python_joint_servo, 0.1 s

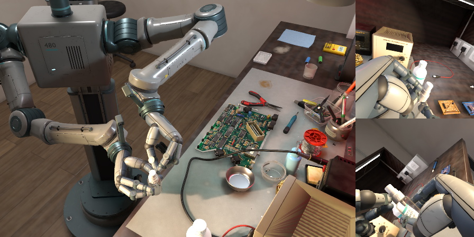R joints 41 -10 119 77 -53 52 -37, 602 281 105, 48 87 -3, 87 -48 -1, 23, tips 22 28 122, 22 67 123, 7 64 121, -8 28 64, -17 30 56. L joints 149 72 31 126 18 72 -49, 596 291 155, 72 -33 -60, -44 -90 -3, 0, tips 17 -50 116, 24 -55 121, 5 -50 116, -8 -29 64, -17 -31 56. Torso joints 733. Camera 1054 307 694, -76 6 -65, 7 100 0
right.servo_j([0.722, -0.176, 2.071, 1.345, -0.930, 0.902, -0.650])
right.gripper.move(0.023)
right.move_thumb(0.022, 0.028, 0.122)
right.move_index(0.022, 0.067, 0.123)
right.move_middle(0.007, 0.064, 0.121)
right.move_ring(-0.008, 0.028, 0.064)
right.move_little(-0.017, 0.030, 0.056)
left.servo_j([2.602, 1.255, 0.535, 2.205, 0.313, 1.254, -0.858])
left.gripper.move(0.000)
left.move_thumb(0.017, -0.050, 0.116)
left.move_index(0.024, -0.055, 0.121)
left.move_middle(0.005, -0.050, 0.116)
left.move_ring(-0.008, -0.029, 0.064)
left.move_little(-0.017, -0.031, 0.056)
torso.move(0.733)

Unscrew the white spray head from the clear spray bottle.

right.servo_j([0.722, -0.179, 2.068, 1.344, -0.937, 0.899, -0.646])
right.gripper.move(0.008)
right.move_thumb(0.020, 0.066, 0.102)
right.move_index(0.020, 0.040, 0.115)
right.move_middle(0.006, 0.053, 0.116)
right.move_ring(-0.009, 0.028, 0.063)
right.move_little(-0.016, 0.031, 0.057)
left.servo_j([2.600, 1.248, 0.537, 2.202, 0.317, 1.254, -0.858])
left.move_thumb(0.017, -0.044, 0.115)
left.move_index(0.023, -0.058, 0.121)
left.move_middle(0.006, -0.060, 0.120)
left.move_ring(-0.009, -0.030, 0.070)
left.move_little(-0.017, -0.032, 0.064)
